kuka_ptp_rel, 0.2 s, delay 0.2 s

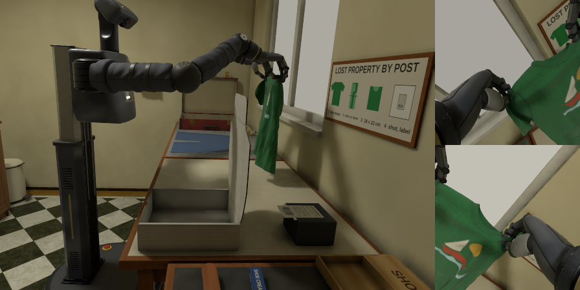R joints 90 16 -63 75 40 -65 43, 736 -14 447, 46 12 -88, 85 22 47, 0, tips 18 44 122, 22 60 126, 3 58 126, -12 52 122, -27 53 109. L joints 93 43 -69 88 50 -61 42, 720 210 448, 47 -5 -88, -87 9 -48, 0, tips 16 -46 122, 22 -59 126, 4 -56 124, -12 -51 121, -28 -53 110. Torso joints 689. Base. Camera 495 -1186 442, 0 97 -23, 100 1 5

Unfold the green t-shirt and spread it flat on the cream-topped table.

R: GRIP(0.5)
